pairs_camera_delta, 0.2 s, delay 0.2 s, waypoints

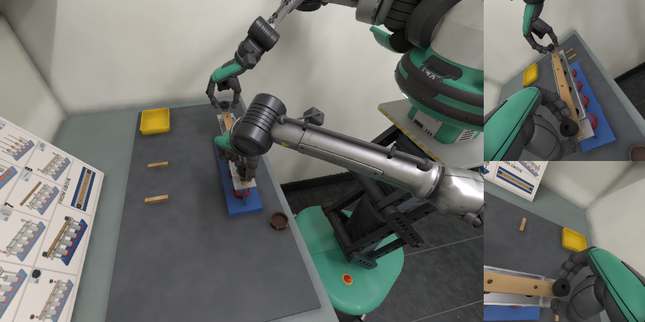R -51 -175 721, 1 70 71, -98 -12 13, 36, tips 15 21 124, 24 72 126, 6 73 126, -10 40 59, -21 39 53. L 6 16 529, 1 71 70, 33 66 -67, 33, tips 17 -22 124, 24 -71 125, 6 -70 124, -10 -43 56, -22 -41 51. Base. Camera 551, 0 -70 -71

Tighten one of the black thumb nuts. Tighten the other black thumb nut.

R: position x=+0 y=+0 z=+1 rotation rx=-0.3 ry=-30.3 rz=-30.6 grip=+1 thumb thumb_x=+0 thumb_y=-1 thumb_z=+0 index index_x=+0 index_y=+0 index_z=+0 middle middle_x=+0 middle_y=+0 middle_z=+0 ring ring_x=+0 ring_y=+0 ring_z=+5 little little_x=+1 little_y=+0 little_z=+4 | L: position x=+0 y=-1 z=+0 rotation rx=+0.1 ry=-30.4 rz=-30.2 grip=+4 thumb thumb_x=-1 thumb_y=+2 thumb_z=+1 index index_x=+0 index_y=-2 index_z=+1 middle middle_x=+0 middle_y=-1 middle_z=+0 ring ring_x=+0 ring_y=+4 ring_z=+8 little little_x=+1 little_y=+2 little_z=+7 | base forward=+0 left=+0 turn_left=+0.0
